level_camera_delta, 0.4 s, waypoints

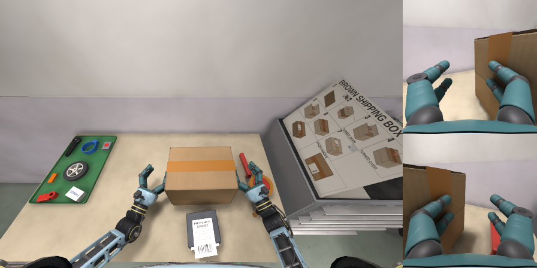R 179 592 300, -40 -13 91, 92 -6 40, 66, tips 18 -40 131, 19 43 131, -19 43 131, -19 -40 131. L -182 594 289, 35 -13 93, 94 5 -34, 67, tips 18 40 131, 19 -43 131, -19 -43 131, -19 40 131. Base. Head 0 50. Camera 731, 0 76 65, 100 0 0

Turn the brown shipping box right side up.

R499457499500500500506t500494500m500500500r500494500 L502457499500500500507t500506499i500500500m500500500r500506499 B500500500
